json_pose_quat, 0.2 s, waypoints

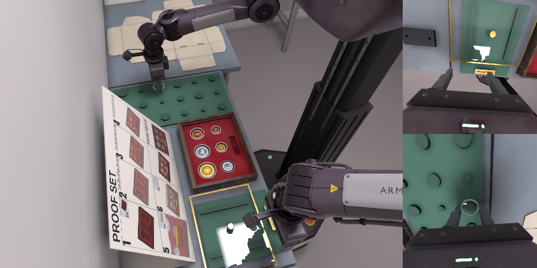R 421 -342 30, 0 0 -100, -15 -99 0, 41. L 314 308 99, 0 0 -100, -15 -99 0, 81. Base. Camera 562 462 822, -21 -55 -81, -93 37 -1
{"right": {"position": [0.421, -0.342, 0.030], "rotation": [0.001, -0.997, 0.074, -0.002], "gripper": 0.041}, "left": {"position": [0.314, 0.308, 0.099], "rotation": [0.002, 0.997, -0.074, 0.000], "gripper": 0.081}, "base": [0.000, 0.000, 0.000]}

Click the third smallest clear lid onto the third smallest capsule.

{"right": {"position": [0.421, -0.342, 0.050], "rotation": [0.000, -0.997, 0.071, 0.002], "gripper": 0.031}, "base": [0.000, 0.001, 0.000]}
